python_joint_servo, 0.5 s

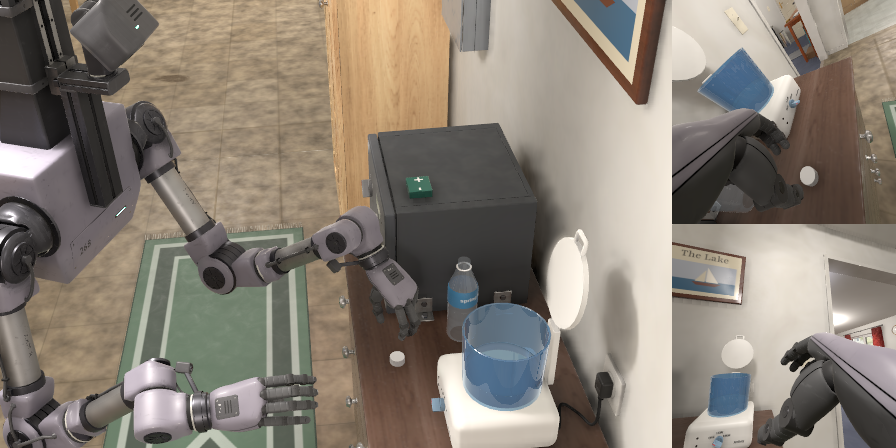R joints 0 13 128 43 -37 13, 545 -192 250, 59 66 -46, 71 -15 69, 84, tips 15 -3 125, 25 96 125, 5 96 126, -15 97 122, -38 95 107. L joints 29 -8 93 6 -88 -23, 604 175 100, 1 2 -100, -90 44 0, 51, tips 15 -14 124, 23 -80 125, 5 -81 125, -11 -40 66, -27 -38 60. Torso joints 564. Base. Camera 993 -1064 1263, -31 76 -57, 94 34 -5
right.servo_j([0.007, 0.224, 2.226, 0.752, -0.650, 0.221])
right.gripper.move(0.084)
right.move_thumb(0.015, -0.003, 0.125)
right.move_index(0.025, 0.096, 0.125)
right.move_middle(0.005, 0.096, 0.126)
right.move_ring(-0.015, 0.097, 0.122)
right.move_little(-0.038, 0.095, 0.107)
left.servo_j([0.499, -0.147, 1.628, 0.108, -1.529, -0.409])
left.gripper.move(0.051)
left.move_thumb(0.015, -0.014, 0.124)
left.move_index(0.023, -0.080, 0.125)
left.move_middle(0.005, -0.081, 0.125)
left.move_ring(-0.011, -0.040, 0.066)
left.move_little(-0.027, -0.038, 0.060)
torso.move(0.564)
base.move(0.000, 0.000, 0.000)

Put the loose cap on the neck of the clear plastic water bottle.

right.servo_j([0.162, 0.007, 1.957, 0.951, -1.022, 0.409])
right.move_thumb(0.015, -0.003, 0.124)
right.move_ring(-0.016, 0.097, 0.122)
left.servo_j([0.475, -0.143, 1.594, 0.141, -1.484, -0.433])
left.gripper.move(0.052)
left.move_index(0.024, -0.079, 0.125)
left.move_middle(0.005, -0.080, 0.125)
